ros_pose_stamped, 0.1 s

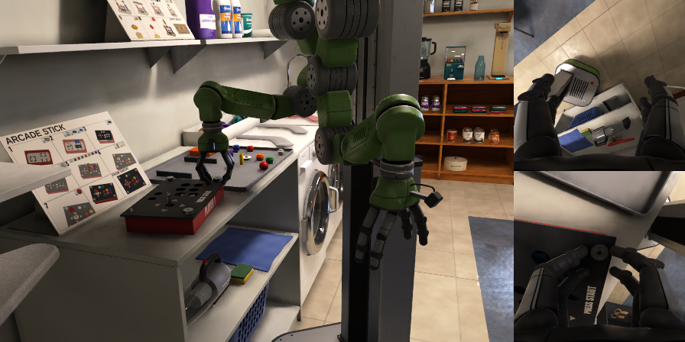R 355 -139 72, 0 0 -100, -97 24 0, 32, tips 19 -24 147, 18 24 146, -18 24 147, -18 -24 147. L 85 439 75, 0 0 -100, 92 39 0, 126, tips 18 74 147, 18 -74 147, -18 -74 147, -18 74 147. Base. Camera 498 1123 477, -20 -93 -29, -97 23 -5
right_pose: {position: {x: 0.3546, y: -0.1387, z: 0.0722}, orientation: {x: 0.616, y: -0.788, z: -0.002, w: 0.000}}
right_gripper: {position: 0.0317}
right_thumb: {thumb_x: 0.0186, thumb_y: -0.0241, thumb_z: 0.1466}
right_index: {index_x: 0.0184, index_y: 0.0236, index_z: 0.1462}
right_middle: {middle_x: -0.0184, middle_y: 0.0238, middle_z: 0.1468}
right_ring: {ring_x: -0.0184, ring_y: -0.0236, ring_z: 0.1467}
left_pose: {position: {x: 0.0852, y: 0.4391, z: 0.0752}, orientation: {x: -0.554, y: -0.832, z: 0.000, w: 0.000}}
left_gripper: {position: 0.1261}
left_thumb: {thumb_x: 0.0184, thumb_y: 0.0740, thumb_z: 0.1466}
left_index: {index_x: 0.0184, index_y: -0.0740, index_z: 0.1466}
left_middle: {middle_x: -0.0184, middle_y: -0.0740, middle_z: 0.1465}
left_ring: {ring_x: -0.0184, ring_y: 0.0741, ring_z: 0.1465}
base: {forward: 0.0000, left: 0.0000, turn_left: 0.000}

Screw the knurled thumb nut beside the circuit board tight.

right_pose: {position: {x: 0.3458, y: -0.1392, z: 0.0720}, orientation: {x: 0.791, y: -0.612, z: -0.002, w: -0.004}}
right_thumb: {thumb_x: 0.0186, thumb_y: -0.0246, thumb_z: 0.1467}
right_index: {index_x: 0.0184, index_y: 0.0239, index_z: 0.1461}
right_middle: {middle_x: -0.0184, middle_y: 0.0237, middle_z: 0.1468}
right_ring: {ring_x: -0.0184, ring_y: -0.0232, ring_z: 0.1461}
left_pose: {position: {x: 0.0854, y: 0.4390, z: 0.0753}, orientation: {x: -0.554, y: -0.832, z: 0.000, w: 0.000}}
base: {forward: 0.0002, left: -0.0001, turn_left: 0.000}
